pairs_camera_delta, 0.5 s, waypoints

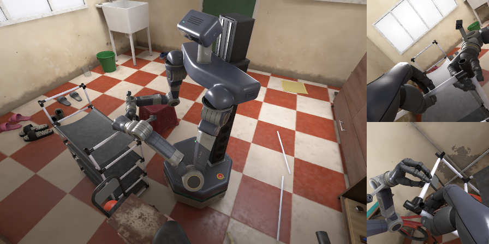R -258 11 1020, 76 46 -46, -64 50 -58, 7, tips 15 37 123, 23 58 125, 5 59 126, -10 43 56, -22 42 51. L -313 36 938, -37 44 82, 67 74 -9, 7, tips 17 -34 124, 24 -56 126, 6 -57 125, -10 -43 56, -22 -42 51. Base. Camera 1392, 1 -74 -67

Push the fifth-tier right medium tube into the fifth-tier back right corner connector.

R: position x=+2 y=-1 z=+2 rotation rx=+0.2 ry=-0.3 rz=-0.4 grip=-7 thumb thumb_x=+3 thumb_y=+20 thumb_z=-8 index index_x=-2 index_y=-12 index_z=-5 middle middle_x=+0 middle_y=-18 middle_z=-9 ring ring_x=+0 ring_y=+0 ring_z=-1 little little_x=+0 little_y=+0 little_z=+0 | L: position x=-2 y=+5 z=-4 rotation rx=-0.3 ry=-0.5 rz=-0.2 grip=-7 thumb thumb_x=-3 thumb_y=-16 thumb_z=-6 index index_x=-3 index_y=+11 index_z=-4 middle middle_x=+0 middle_y=+4 middle_z=-2 ring ring_x=+0 ring_y=+0 ring_z=+0 little little_x=+0 little_y=+0 little_z=+0
